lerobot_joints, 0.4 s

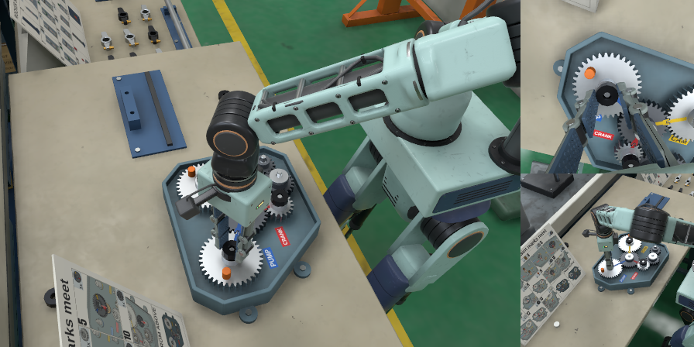R joints -66 49 -67 117 57 56 115, 441 106 94, -1 -1 -100, 54 -84 0, 31. Torso joints 405. Base. Camera 605 551 828, -27 -60 -75, -94 34 7
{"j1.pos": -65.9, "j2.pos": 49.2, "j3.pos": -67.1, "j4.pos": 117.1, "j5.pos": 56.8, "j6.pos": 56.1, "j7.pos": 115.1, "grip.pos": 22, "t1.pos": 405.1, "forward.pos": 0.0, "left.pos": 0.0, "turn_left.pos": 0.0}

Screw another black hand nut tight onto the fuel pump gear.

{"j1.pos": -67.6, "j2.pos": 52.0, "j3.pos": -70.1, "j4.pos": 117.1, "j5.pos": 59.3, "j6.pos": 58.4, "j7.pos": 129.3, "grip.pos": 33, "t1.pos": 405.3, "forward.pos": 0.0, "left.pos": 0.0, "turn_left.pos": 0.0}
